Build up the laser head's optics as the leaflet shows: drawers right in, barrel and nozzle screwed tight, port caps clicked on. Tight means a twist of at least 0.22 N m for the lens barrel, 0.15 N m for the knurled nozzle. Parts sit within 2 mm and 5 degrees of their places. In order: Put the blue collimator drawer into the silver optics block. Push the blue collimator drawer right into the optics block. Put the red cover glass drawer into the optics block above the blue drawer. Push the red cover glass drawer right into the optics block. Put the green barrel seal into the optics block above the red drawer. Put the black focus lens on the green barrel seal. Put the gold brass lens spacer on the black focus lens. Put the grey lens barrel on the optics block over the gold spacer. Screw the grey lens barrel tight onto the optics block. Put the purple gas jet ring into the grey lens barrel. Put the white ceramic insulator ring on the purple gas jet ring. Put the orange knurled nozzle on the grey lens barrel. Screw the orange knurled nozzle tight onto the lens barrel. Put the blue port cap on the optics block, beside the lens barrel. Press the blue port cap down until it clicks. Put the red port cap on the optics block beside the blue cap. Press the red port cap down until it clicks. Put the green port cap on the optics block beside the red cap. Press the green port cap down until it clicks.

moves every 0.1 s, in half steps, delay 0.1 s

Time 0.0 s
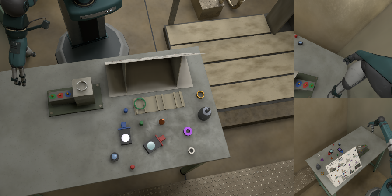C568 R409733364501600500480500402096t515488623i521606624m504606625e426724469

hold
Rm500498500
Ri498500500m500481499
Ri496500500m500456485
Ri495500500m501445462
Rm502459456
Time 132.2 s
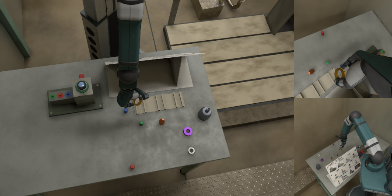C568 R501775353551584520431554452019t515523624i516570625m506545564e492637401

R375484529468450525500
R375484537470448533500
R380486545475450540500
R389488549480452543500
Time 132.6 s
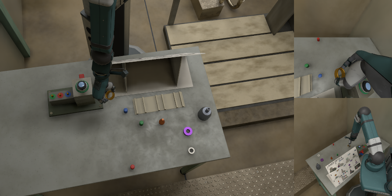C568 R470772360521597513451522416019t515523624i516570625m506545564e478632407

R404494550484458544500
R422506546488466539500
R440518539492476532500
R464524524496486521500
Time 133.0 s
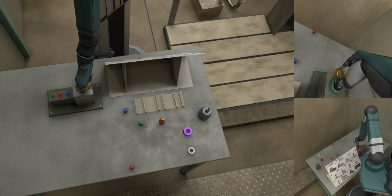C568 R453772369492600506470503405019t515523624i516570625m506545564e469633410

R482524512500494510500
R493514506501498504500
hold
R498500502
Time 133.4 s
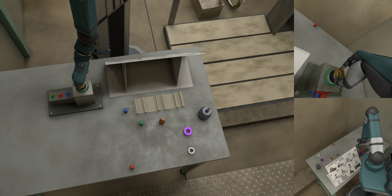C568 R449776371485599504475500403019t515523624i516570625m506545564e466636409

hold
hold
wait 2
R502500500
R502504502499496504500t502512498i501486497m500500499
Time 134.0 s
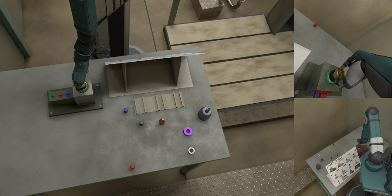C568 R449776371485599504474500403019t515523624i516570625m506545564e466636409

R503508504497494507500
R503508504497496505500
R502508502
R500508500
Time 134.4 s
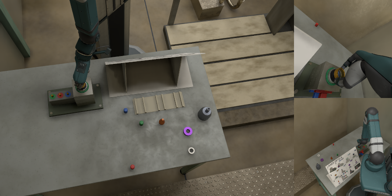C568 R450778372482598502477498403020t516523624i515570625m506545563e466639407

R500510500
R500508500
hold
hold
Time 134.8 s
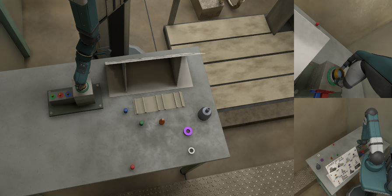C568 R450780372482598502477498403020t516523624i515569625m506545563e466640406

Rt500511498i501491498
Rt500504499i500497499
Rt500499500i500501500
Rt500496500i500503500
Rt500495500i500504500
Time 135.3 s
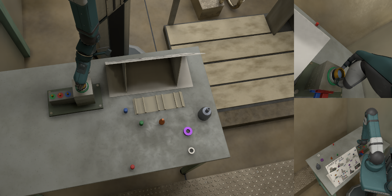C568 R450780372482598502477498403024t516520624i515572625m506545563e466640406

Rt500490500i501510500m500499505
Rt500493500i501508500m500498507
Rt499496500i500505500m500499509
Ri500501500m500500506
